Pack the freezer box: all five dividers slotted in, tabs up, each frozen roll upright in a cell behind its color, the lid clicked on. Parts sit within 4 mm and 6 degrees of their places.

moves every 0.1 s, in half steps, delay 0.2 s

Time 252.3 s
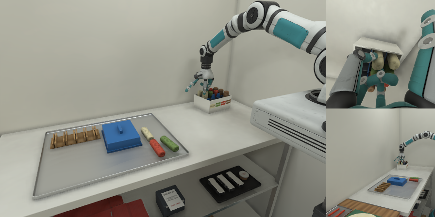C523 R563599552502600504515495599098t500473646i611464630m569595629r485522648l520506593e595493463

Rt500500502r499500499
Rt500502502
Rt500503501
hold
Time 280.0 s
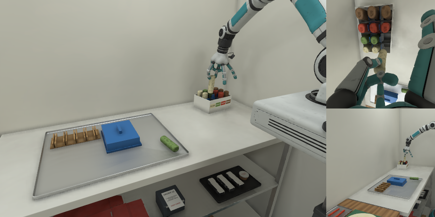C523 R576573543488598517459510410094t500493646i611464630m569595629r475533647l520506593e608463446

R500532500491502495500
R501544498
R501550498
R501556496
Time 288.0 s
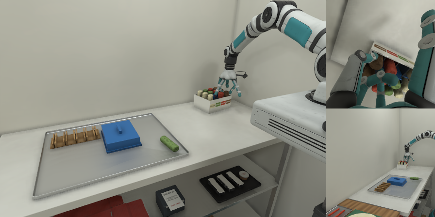C523 R600602557500600500400500491095t500476647i611464630m569595629r486520648l520506593e613492467

Rt500508496r505489495
Rt500509494r504489494
hold
R501496498
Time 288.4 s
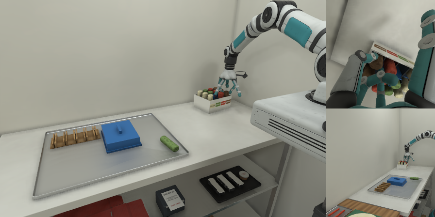C523 R600602557500600500400500491093t500477647i611464630m569595629r487519648l520506593e613492467

R501490498
R501482498
R501468498
R500452500
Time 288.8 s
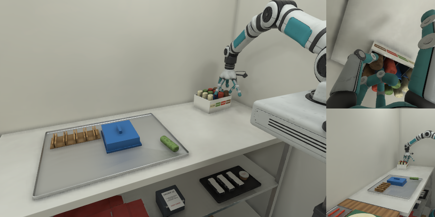C523 R600601557500600500400500491093t500477645i611464630m569595629r486520647l520506593e613492467

R500434500
R500420500
R500414500
R500416500
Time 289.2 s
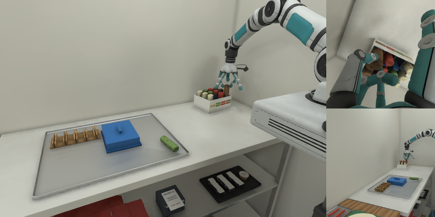C523 R600589557500600500400500491093t500478645i611464630m569595629r486520647l520506593e613487465

R501434498
R501456498
R501478498
hold
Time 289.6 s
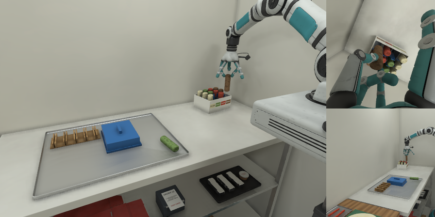C523 R600574558500600500400500491093t500478645i611464630m569595629r486520647l520506593e614480461

hold
hold
hold
R503500499503508503500
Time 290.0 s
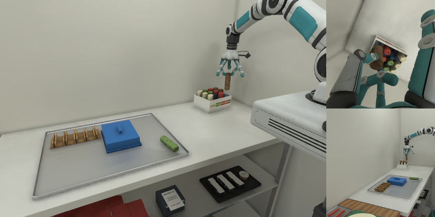C523 R600572558500600500400500491093t500478645i611464630m569595629r486520647l520506593e614479461

R503504499505516504500
R503512497505520504500
R501526496505520504500
R501540498503514503500
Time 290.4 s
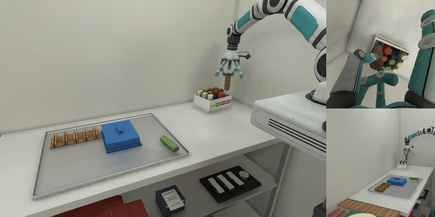C523 R600573558498600502400498499093t500478645i611464630m569595629r486520647l520506593e614479460

R501552498502506501500
R503558499
R501560498502500501500
R501562496
